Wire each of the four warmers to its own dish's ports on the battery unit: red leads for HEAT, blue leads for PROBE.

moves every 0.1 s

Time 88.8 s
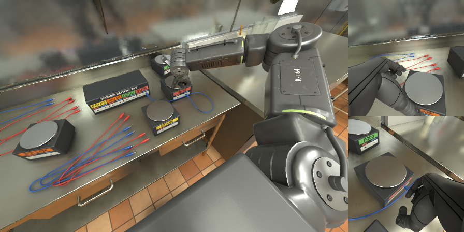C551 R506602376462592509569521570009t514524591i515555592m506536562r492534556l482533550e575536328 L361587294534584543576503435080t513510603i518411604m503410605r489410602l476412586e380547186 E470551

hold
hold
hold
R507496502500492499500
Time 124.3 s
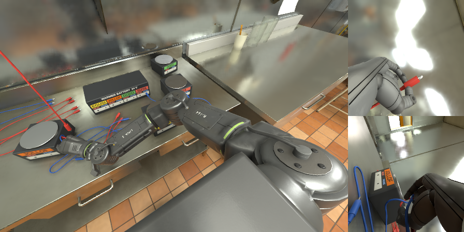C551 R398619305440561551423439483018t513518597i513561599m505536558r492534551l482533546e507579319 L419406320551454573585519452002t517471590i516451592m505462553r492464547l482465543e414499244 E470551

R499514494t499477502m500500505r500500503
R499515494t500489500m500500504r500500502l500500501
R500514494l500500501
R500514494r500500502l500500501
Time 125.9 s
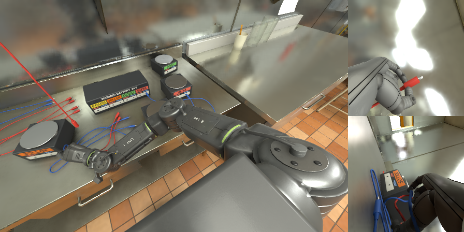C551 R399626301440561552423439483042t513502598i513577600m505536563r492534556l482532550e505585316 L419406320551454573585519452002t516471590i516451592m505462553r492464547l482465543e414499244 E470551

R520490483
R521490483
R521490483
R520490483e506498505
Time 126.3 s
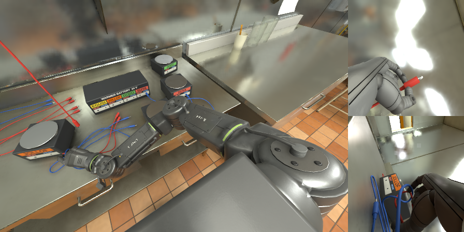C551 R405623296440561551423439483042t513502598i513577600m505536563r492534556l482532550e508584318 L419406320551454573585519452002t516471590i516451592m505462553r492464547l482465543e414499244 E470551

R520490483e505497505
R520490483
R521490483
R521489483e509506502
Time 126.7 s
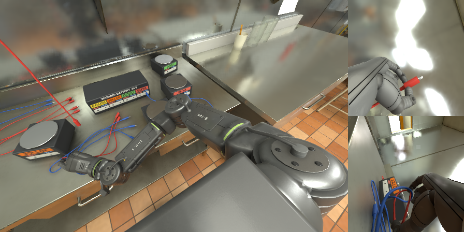C551 R412620290440561551423439483042t513502598i513577600m505536563r492534556l482532550e510584319 L419406320551454573585519452002t516471590i516451592m505462553r492464547l482465543e414498244 E470551

R520490484e512512500
R514492488e510511499
R509496493
hold
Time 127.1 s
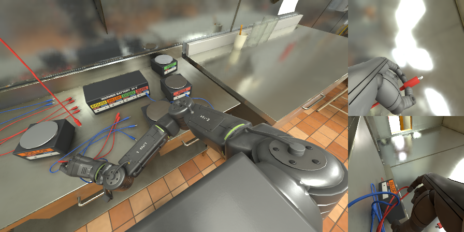C551 R415618286440561551423439483042t513502598i513577600m505536563r492534556l482532550e513587319 L419406320551454573585519452002t516471590i516451592m505462553r492464547l482465543e414499244 E470551

hold
hold
hold
hold
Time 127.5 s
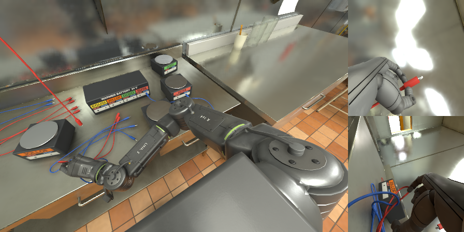C551 R416618286440561552423439483042t513502598i513577600m505536563r492534556l482532550e513587319 L419407320551454573585519452002t516471590i516451592m505462553r492464547l482465543e414499244 E470551

hold
hold
hold
hold
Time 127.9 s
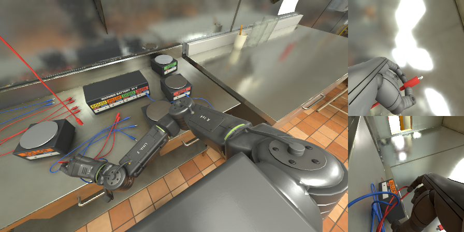C551 R416618286440561551423439483042t513502598i513577600m505536563r492534556l482532550e513587319 L419407320551454573585519452002t516471590i516451592m505462553r492464547l482465543e414499244 E470551

hold
hold
hold
hold
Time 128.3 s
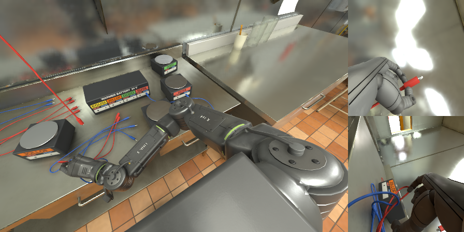C551 R416618286440561551423439483042t513502598i513577600m505536563r492534556l482532550e513587319 L419407320551454573585519452002t516471590i516451592m505462553r492464547l482465543e414499244 E470551

hold
hold
hold
hold
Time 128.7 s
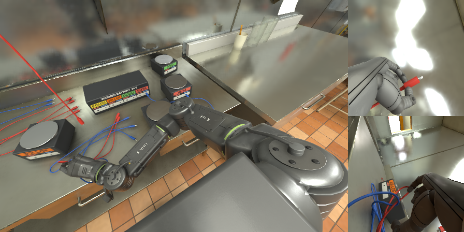C551 R416618286440561551423439483042t513502598i513577600m505536563r492534556l482532550e513587319 L419407320551454573585519452002t516471590i516451592m505462553r492464547l482465543e414499244 E470551

hold
hold
R505484492t500501499i500499499e503505499
R509467486t500506494i500493492e504507498
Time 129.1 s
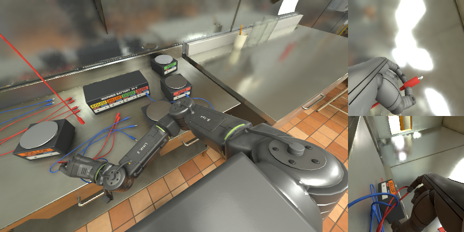C551 R416616285440562551423439483041t513503598i513576599m505536563r492534556l482532550e514587319 L419406320551454573585519452002t516471590i516451592m505462553r492464547l482465543e414499244 E470551

R513447482500501499500t501512492i501488492
R515435486498502499500t501511494i501489494
R516437509494506497500t501509497i501490498
R516447538489511494500t501511499i501493500
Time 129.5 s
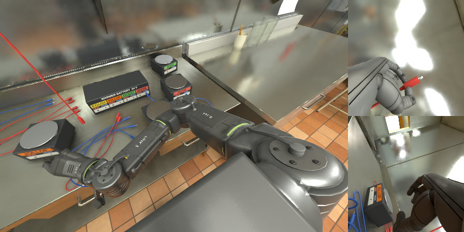C551 R420600282442564551421440486023t514514591i514563592m505536563r492534556l482532550e514585321 L419406320551454573585519452002t516471590i516451592m505462553r492464547l482465543e414499244 E470551

R518462562485515493500i501495500e527474524
R521473574482518492500i500495500e536475526
R526483578481519493500t499496500i500497499m500500499r500500499e542480523
R531490579480519494500t499495500i500498500m500500499r500501500e547485519
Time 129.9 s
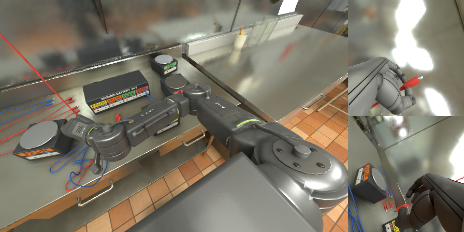C552 R427590306459579546416448515013t514520591i514556591m505536562r492534555l482532550e523578328 L419406320551454573585519452002t516471590i516451592m505462553r492464547l482465543e414499244 E470551

R535494578480519496500t500501500i500499500m500501500r500501500e551488516
R539496577479519497500t501503500m500500501r500500501e552490512
R543498575479520498500t501504500e552490509
R547498572479519500500t500501499i500497499m500500499r500500499e555490506
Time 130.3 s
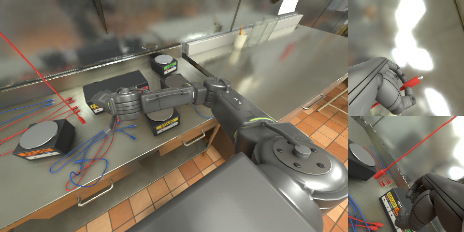C552 R440590330470589534420457543011t514522591i514556592m505536563r492534556l482532550e540574332 L419406320551454573585519452002t516471590i516451592m505462553r492464547l482465543e414499244 E470551

R551498570479519501500t500501500i500499500m500500499r500500499
R555498567479519502500t500501499i500498499
R559498564480519503500t500501500i500501500m500500501
R562497561480519505500
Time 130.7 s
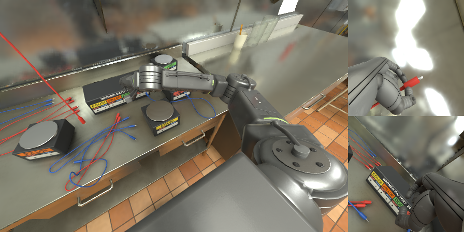C552 R455589349473594520431467564009t514523590i515554591m505536562r492534555l482532550e557571332 L419406320551454573585519452002t516471590i516451592m505462553r492464547l482465543e414498244 E470551

R566497557480519506500
R568497554480519507500
R571497550481519509500
R574497546482519510500
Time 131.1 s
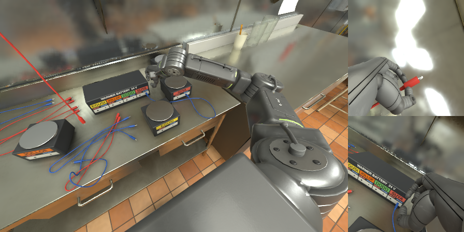C552 R479589368467594503451480585010t514524590i515555591m505536563r492534555l482532550e575569328 L419406320551454573585519452002t516471590i516451592m505462553r492464547l482465543e413498244 E470551

R577496542483519511500
R578496537483519511500
R574496531485518512500
R568496525487516511500
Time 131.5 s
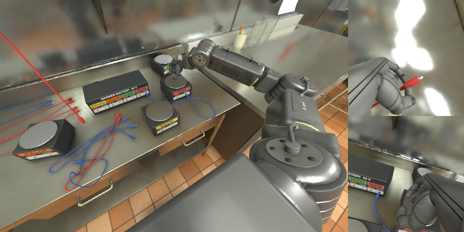C552 R500588378456590495469490594010t514524590i515555591m505536563r492534555l482532550e590564320 L419406320551454573585519452002t516471590i516451592m505462553r492464547l482465543e413498244 E470551

R556496518490513510500
R543497512493510508500
R527498507496507505500
R514498503
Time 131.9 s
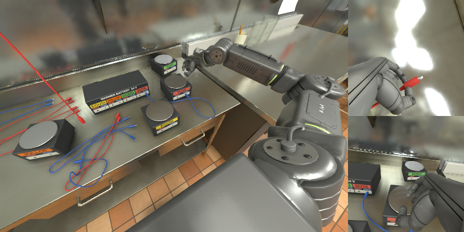C552 R515587384446584493482497598010t514524590i515555591m505536563r492534555l482532550e599560313 L419406320551454573585519452002t516471590i516451592m505462553r492464547l482465543e413498244 E470551

hold
hold
hold
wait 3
R499499497
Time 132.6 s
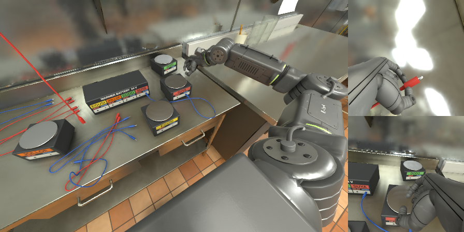C552 R516587384446584493483497598010t514524590i515555591m505536563r492534555l482532550e599560313 L419406320551454573585519452002t516471590i516451592m505462553r492464547l482465543e413498244 E470551

R498499497
R498499497
hold
hold
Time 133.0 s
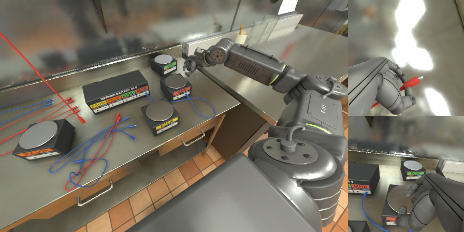C552 R516587384446584493483497598010t514524590i515555591m505536563r492534555l482532550e599560313 L419406320551454573585519452002t516471590i516451592m505462553r492464547l482465543e413498244 E470551

hold
L491507501500497499500
L481515505499494498500
L472522508499493497500
L467525509499493495500t500493497i501509495
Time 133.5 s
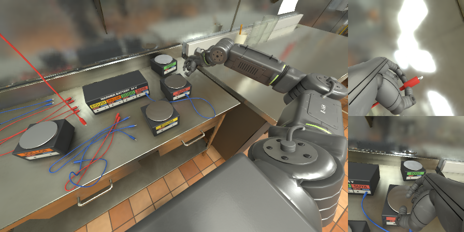C552 R516587384446584493483497598010t514524590i515555591m505536563r492534555l482532550e599560313 L414410322547454575588518456002t516471590i516451592m505462553r492464547l482465543e410501244 E470551

L467529510500495494500t500495499i500506497
L470531509500497493500t500498500i500504498
L478535508500500492500m500500501e476526500
L484540507499503492500t500496499r499500501l500500501e474529498
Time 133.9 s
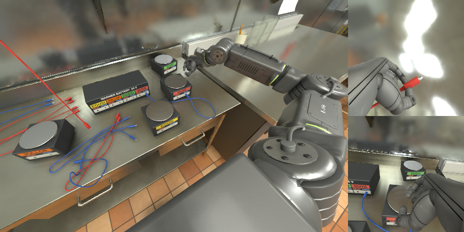C552 R516587384446584493483497598010t514524590i515555591m505536563r492534555l482532550e600560312 L405419326540451577591511459003t516473591i515452591m505462553r492464547l482465543e404508245 E470551

L483550510497503492500t500495498m500500502e473534498
L478559515495501491500i501505497m500500501e474539499
L473565520494499491500t501493497i501506497r500500499l500500499e477540500
L471568524493499490500m500500499e480539500
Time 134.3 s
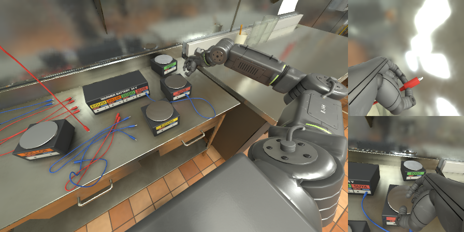C552 R516587384446584493483497598010t514524590i515555591m505536563r492534555l482532550e600560313 L399437331537451579591500458003t515473591i516452591m505463554r491464548l482465544e395520244 E470551

L473570526492500489500t501492496i501507496
L476572526490501489500t501491496i501508496
L483576525489503488500e487537499
L490579524487505488500e488536497
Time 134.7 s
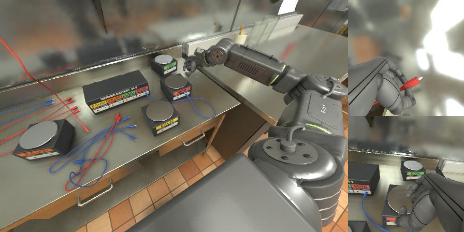C552 R516587383446584493483497598010t514524590i515555591m505536563r492534555l482532550e600560312 L391460340531455583590485458002t516472590i515452591m505463553r491464547l481465543e390532244 E470551

L499581524486507488500e490535496
L504582525484507489500e493532498
L508582527482507490500e497528503
L510581529480506490500e500522505
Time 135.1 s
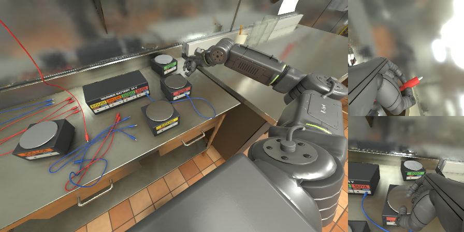C552 R516587383446584493483497598010t514524590i515555591m505536563r492534555l482532550e600560312 L391486349532464588584467456002t516472591i515452591m505463553r491464547l481465543e387542244 E470551

L512580531479506490500
L513580532477506491500
L514578532477505492500
L514575530477504492500e512511519
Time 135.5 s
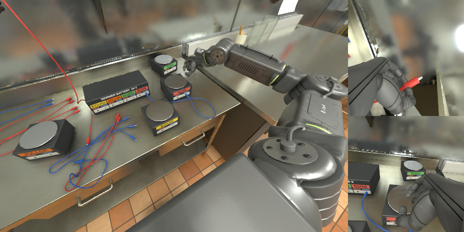C552 R516587383446584493483497598010t514524590i515555591m505536563r492534555l482532550e600560312 L394509358535480591577451460002t516472591i515452591m505463553r491464547l481465543e389548247 E470551

L513564526479503493500e513507519
L510552521482502495500e513503519
L508543517484502496500e513501518
L508540516485501496500
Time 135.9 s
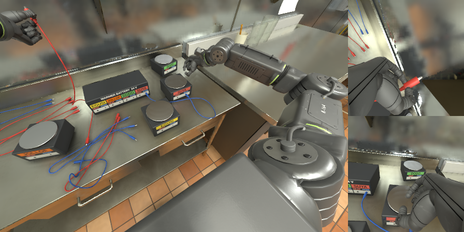C552 R516587383446584493483497598010t514524590i515555591m505536563r492534555l482532550e600560312 L399531368538499593572437470002t516472591i515452591m505463553r491464547l481465543e393550253 E470551

L507539515486501496500
L508538515486501496500
L508537515487501496500t500493497i501506497
L508534513489501496500t500494497
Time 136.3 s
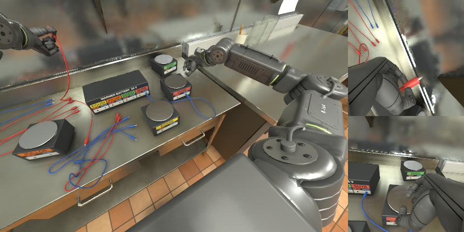C552 R516587383446584493483497598010t514524590i515555591m505536563r492534555l482532550e600560312 L401544373539512591569430480002t515472591i515452591m505463553r491464547l481465543e397551258 E470551

L506524509t500493497
L504513504496500498500t501496498i501504498
Li501503498
Lm500500501r500500501l501500501
